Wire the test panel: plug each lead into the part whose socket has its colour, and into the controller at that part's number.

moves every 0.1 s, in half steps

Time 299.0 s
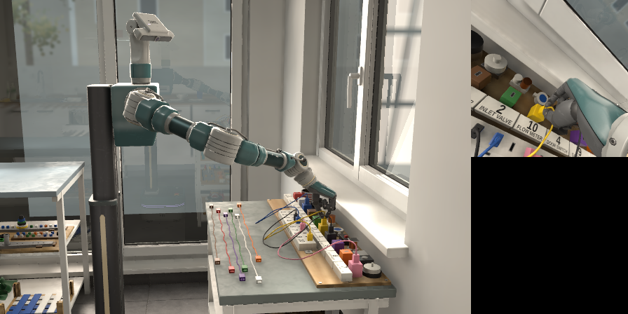C512 R582641657506600501600494508000t515539623i516555624m506544568r490540560l479540554e493568607

Ri502490496m500500497l500500498
R494524498t501508498i501492497m500500497r500501497l500501498
R494512500t500506498i500494498m500500497l500501498
R496500502
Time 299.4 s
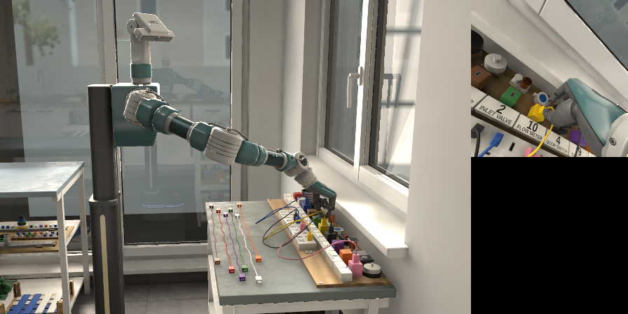C512 R582641657505600501600495508000t515539623i516555624m506544565r491541557l479541552e493568607

R498498502t500502499i500497499m500500501r500500502l501499501
Rt500495500i499505500m500498504r500499506l501498503
Rt500491501i499510501m500500506r500499505l500499505
Rt500491501i499511501m500500505l500499504
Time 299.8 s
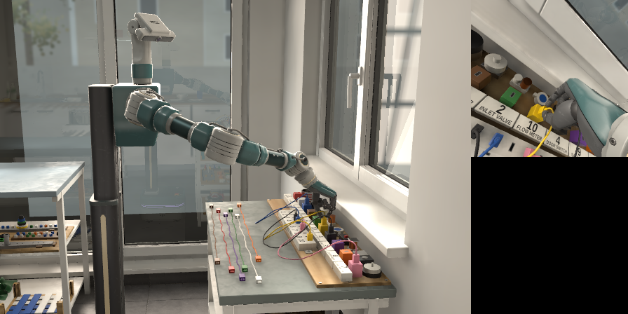C512 R582641657504600500600496508005t515532624i516561625m507543569r491540562l479539556e493568607

Rt500492501i499507501r500500502
Rt500497500m500500502l500500502
Rm500500502r500500502l500500502
R496494500t500501500m500500502r499500502
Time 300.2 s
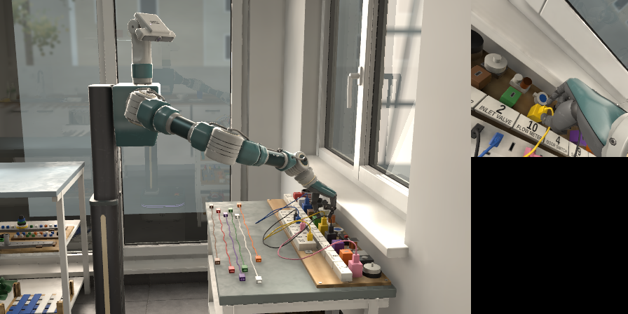C512 R582641657504600500600496508011t515528624i515566626m507543572r491540564l479539558e493568607

R492476498m500500502l500500502
R486454493r500500501
R467444480498500498500i500499500r500500501
R446446463494500498500
